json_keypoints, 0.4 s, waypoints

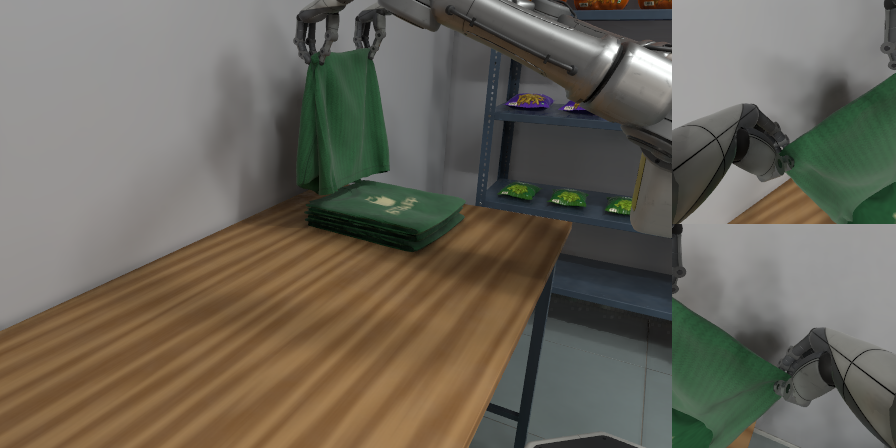R 811 -158 406, 8 0 -100, 100 0 8, 4, tips 17 43 133, 26 63 135, 7 64 136, -11 57 131. L 810 62 405, 8 0 -100, -100 0 -8, 5, tips 18 -44 133, 24 -64 136, 6 -65 135, -11 -60 132. Base. Camera 69 1051 475, 54 -76 -36, -82 -57 0
{"right": {"points": [801.4, -158.4, 525.1, 799.3, -158.3, 404.5, 823.1, -158.4, 406.5], "thumb": [17.4, 43.1, 133.1], "index": [25.7, 62.7, 135.4], "middle": [6.8, 63.6, 135.6], "ring": [-10.9, 57.2, 131.4]}, "left": {"points": [800.7, 61.9, 524.5, 798.2, 61.7, 403.9, 822.7, 61.7, 405.9], "thumb": [17.6, -44.1, 133.1], "index": [24.3, -64.2, 135.6], "middle": [5.8, -65.4, 135.4], "ring": [-11.2, -59.6, 131.7]}, "base": [0.0, 0.0, 0.000]}

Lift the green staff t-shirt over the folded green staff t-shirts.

{"right": {"points": [878.3, -156.6, 510.0, 890.1, -156.0, 390.1, 909.8, -156.0, 393.8], "thumb": [18.5, 57.4, 127.8], "index": [23.1, 52.3, 131.3], "middle": [5.9, 58.2, 133.2], "ring": [-10.9, 57.1, 131.4]}, "left": {"points": [878.0, 64.1, 510.0, 890.0, 64.0, 390.2, 909.7, 64.1, 393.8], "thumb": [18.6, -59.2, 127.1], "index": [23.0, -53.8, 132.2], "middle": [5.8, -60.1, 133.0], "ring": [-11.2, -60.0, 131.6]}, "base": [0.0, -0.1, -0.001]}
